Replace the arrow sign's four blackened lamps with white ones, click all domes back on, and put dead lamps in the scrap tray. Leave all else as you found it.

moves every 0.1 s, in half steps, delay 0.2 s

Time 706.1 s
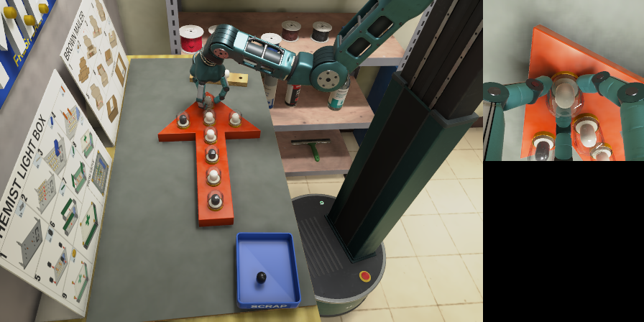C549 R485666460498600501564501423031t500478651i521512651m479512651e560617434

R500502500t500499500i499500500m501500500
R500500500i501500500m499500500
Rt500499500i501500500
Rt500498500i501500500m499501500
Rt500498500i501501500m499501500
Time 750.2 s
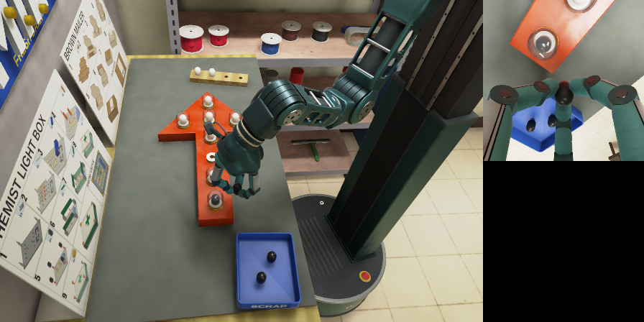C549 R507650363500600500596500527015t500485652i514508651m486508652e571619408

R539508406497482499500
R535522415500482500500
R528538427500486500500
R519558451497490499500
R511572472497494499500
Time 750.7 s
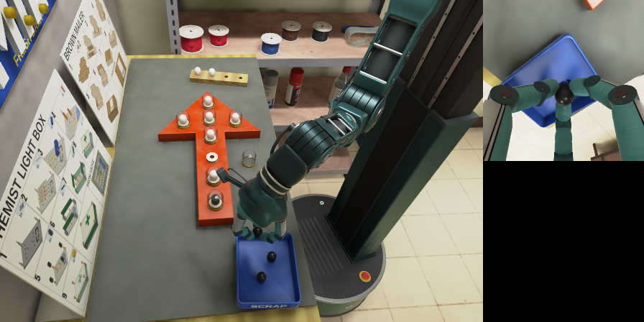C549 R517654338500600501590500544015t500485652i514508651m486508652e572616396

R505570490
R502558499t500513494i485491492m515491491
R499540503t500504498i494496497m505497497
R499522503t500499500i499500500m499500500
Rt500499500i500500499m498501500
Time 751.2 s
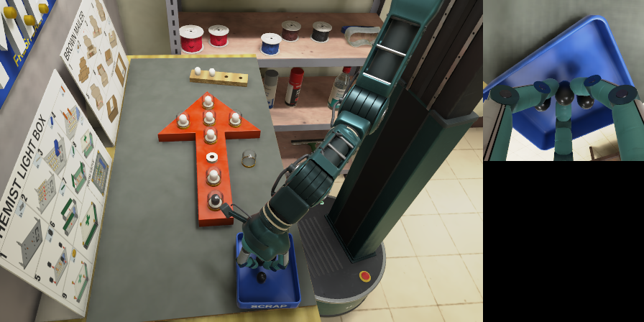C549 R520671333501600500588499547015t500485652i515509652m487508652e573615394

Rt500499499i501500499m498501500
R500500500t500498499i501501499m498501500
Rt500494500i504502500m496502500
Ri504503500
Ri503502501m497502501
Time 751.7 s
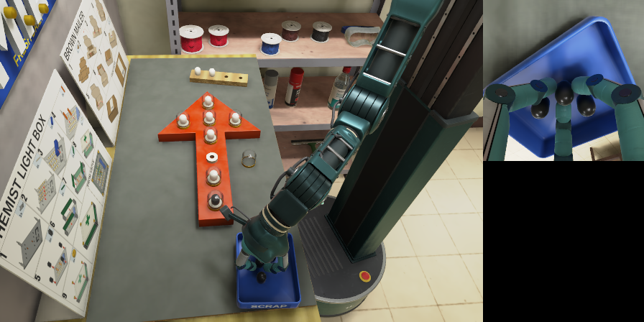C549 R519673333500600500588500547021t500482652i517510651m484509652e573616395

R500498500i501500501
R500486500
R500472500
R499450503
R498430508500502500500
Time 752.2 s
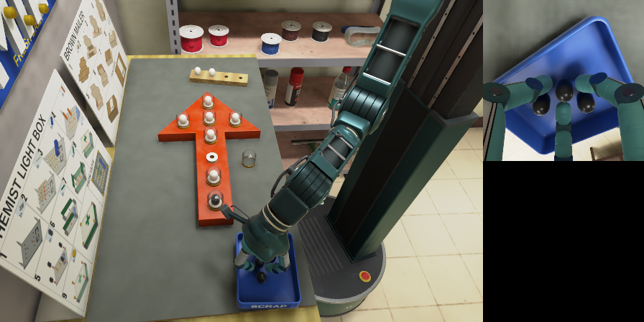C549 R519671333500600500588500547030t500477652i520512653m480511653e573616395

R493430528500508500500
R489444551500514500500
R485464579502522499500
R481482599502528499500
R479494607500530500500
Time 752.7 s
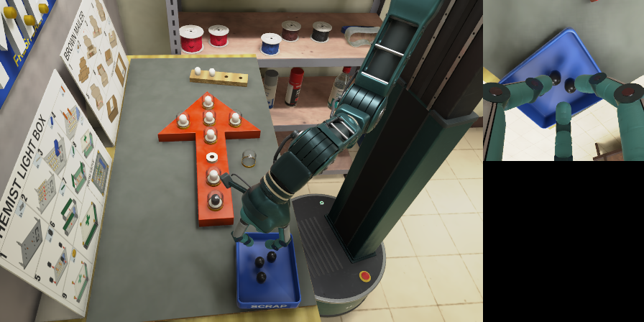C549 R518655341500600499592501540030t500477652i520512653m480511653e573616397

R478500610502530499500
R478500610502530499500
R480500609503530501500
R480502609503530501500
R480502609500532500500
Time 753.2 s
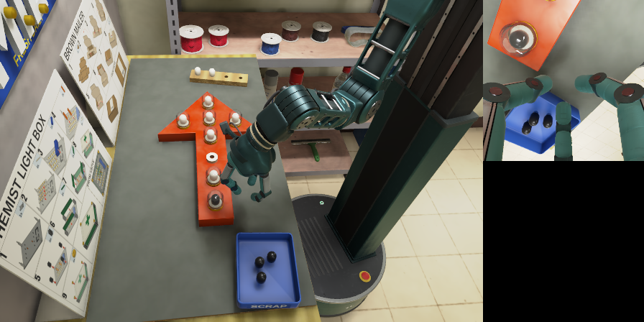C549 R512653371500600499599500512030t500477652i520512653m480511653e576621410

R477500608500532500500
R479500607503530501500
R479500607503530501500
R480500609502530499500
R480500609502530499500
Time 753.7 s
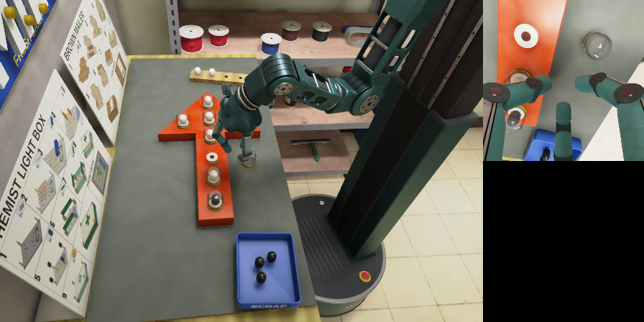C549 R506653401500600499598500482030t500477652i520512653m480511653e579623420

R477500608501532502500
R477500608501532502500
R478500610502530499500
R479500607502530499500
R479498607503530501500
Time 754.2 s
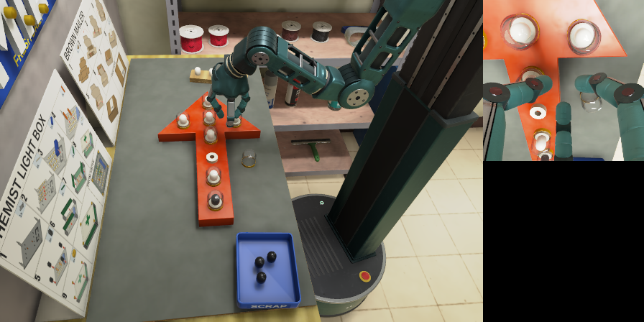C549 R500653431500600499589500454030t500477652i520512653m480511653e577623426

R479500607503530501500
R478500610503530501500
R478498610501530502500
R479498607501532502500
R479500607502532499500
